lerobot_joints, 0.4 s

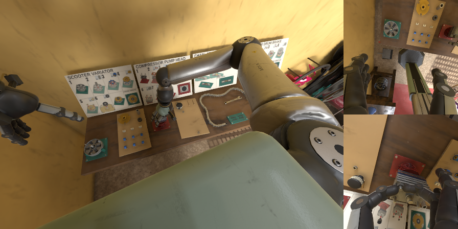R joints 88 33 -107 109 -70 -14 57, 493 -136 129, 13 2 -99, -29 96 -2, 6, tips 0 -13 129, 23 77 145, 0 11 132, -23 78 145. L joints 152 45 -130 126 -73 37 -109, 415 250 422, 0 0 -100, 0 -100 0, 126, tips 0 76 145, 23 -74 147, 0 -74 147, -23 -74 147. Torso joints 867. Base. Head -23 57. Camera 119 -27 741, 50 -21 -84, -39 -92 0
{"right_j1.pos": 88.2, "right_j2.pos": 33.3, "right_j3.pos": -107.2, "right_j4.pos": 108.6, "right_j5.pos": -70.0, "right_j6.pos": -14.0, "right_j7.pos": 57.1, "right_grip.pos": 5, "right_thumb_x.pos": 0.0, "right_thumb_y.pos": -13.0, "right_thumb_z.pos": 129.3, "right_index_x.pos": 23.0, "right_index_y.pos": 77.1, "right_index_z.pos": 145.2, "right_middle_x.pos": 0.0, "right_middle_y.pos": 11.1, "right_middle_z.pos": 131.6, "right_ring_x.pos": -23.0, "right_ring_y.pos": 78.3, "right_ring_z.pos": 144.7, "left_j1.pos": 151.8, "left_j2.pos": 45.4, "left_j3.pos": -130.2, "left_j4.pos": 126.4, "left_j5.pos": -73.5, "left_j6.pos": 37.1, "left_j7.pos": -108.7, "left_grip.pos": 100, "left_thumb_x.pos": 0.0, "left_thumb_y.pos": 75.7, "left_thumb_z.pos": 144.9, "left_index_x.pos": 23.0, "left_index_y.pos": -74.0, "left_index_z.pos": 146.6, "left_middle_x.pos": 0.0, "left_middle_y.pos": -74.0, "left_middle_z.pos": 146.6, "left_ring_x.pos": -23.0, "left_ring_y.pos": -74.0, "left_ring_z.pos": 146.6, "t1.pos": 867.3, "forward.pos": 0.0, "left.pos": 0.0, "turn_left.pos": 0.0, "pan.pos": -22.9, "tilt.pos": 56.9}

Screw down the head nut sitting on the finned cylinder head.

{"right_j1.pos": 86.5, "right_j2.pos": 33.7, "right_j3.pos": -105.3, "right_j4.pos": 108.4, "right_j5.pos": -70.8, "right_j6.pos": -15.0, "right_j7.pos": 71.9, "right_grip.pos": 0, "right_thumb_x.pos": 0.0, "right_thumb_y.pos": 5.5, "right_thumb_z.pos": 115.9, "right_index_x.pos": 23.0, "right_index_y.pos": 77.2, "right_index_z.pos": 145.1, "right_middle_x.pos": 0.0, "right_middle_y.pos": -16.8, "right_middle_z.pos": 109.3, "right_ring_x.pos": -23.0, "right_ring_y.pos": 78.0, "right_ring_z.pos": 144.9, "left_j1.pos": 151.7, "left_j2.pos": 45.4, "left_j3.pos": -130.3, "left_j4.pos": 126.3, "left_j5.pos": -73.4, "left_j6.pos": 37.0, "left_j7.pos": -108.7, "left_grip.pos": 100, "left_thumb_x.pos": 0.0, "left_thumb_y.pos": 75.7, "left_thumb_z.pos": 144.9, "left_index_x.pos": 23.0, "left_index_y.pos": -74.0, "left_index_z.pos": 146.6, "left_middle_x.pos": 0.0, "left_middle_y.pos": -74.0, "left_middle_z.pos": 146.6, "left_ring_x.pos": -23.0, "left_ring_y.pos": -74.0, "left_ring_z.pos": 146.6, "t1.pos": 867.7, "forward.pos": 0.0, "left.pos": -0.1, "turn_left.pos": 0.0, "pan.pos": -22.8, "tilt.pos": 56.8}
